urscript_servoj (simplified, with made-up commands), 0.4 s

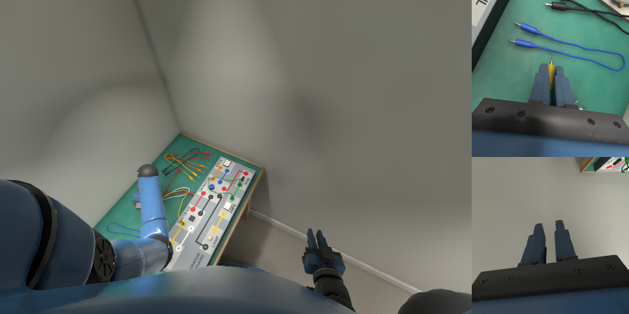R joints 0 -62 144 0 -21 -1, 283 -216 255, 87 0 -49, 0 100 0, 18. L joints 30 6 82 -24 -113 -35, 297 440 61, -55 11 -83, 3 99 11, 10. Torso joints 805. Base. Camera 101 11 900, 57 9 -82, 16 -99 0
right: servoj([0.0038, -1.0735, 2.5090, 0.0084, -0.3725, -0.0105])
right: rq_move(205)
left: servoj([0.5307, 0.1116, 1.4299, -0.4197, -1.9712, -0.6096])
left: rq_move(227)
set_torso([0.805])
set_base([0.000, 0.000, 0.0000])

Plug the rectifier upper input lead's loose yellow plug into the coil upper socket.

right: servoj([0.0060, -1.0745, 2.5091, 0.0138, -0.3713, -0.0165])
left: servoj([0.4729, -0.0363, 1.7342, -0.4781, -1.9428, -0.4149])
left: rq_move(254)
set_base([0.000, 0.000, -0.0001])
